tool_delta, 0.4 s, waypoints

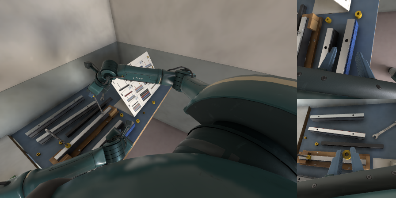R -286 374 411, -65 74 17, 25 0 97, 20. L -132 531 261, -9 77 64, 76 47 -46, 46. Base. Camera 605, 0 71 70, 100 0 0

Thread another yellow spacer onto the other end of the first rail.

R487501515499500501494 L500500500 B500500500
